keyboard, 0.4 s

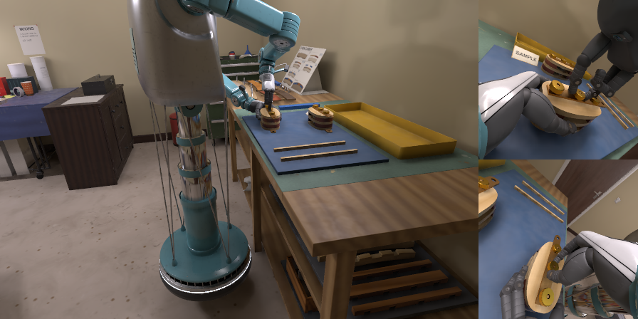R 115 314 1213, 0 100 0, -14 0 -99, 10, tips 15 29 124, 16 63 126, 6 43 72. L 114 365 1231, 11 31 -94, -99 -6 -13, 70, tips 16 -3 125, 22 -90 126, 5 -87 125. Base. Camera 1266, -2 41 91, 100 5 0

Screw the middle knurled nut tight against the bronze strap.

R> d1 w1 e23 x10 index 0 -1 -1 middle 0 0 -4 L> x15
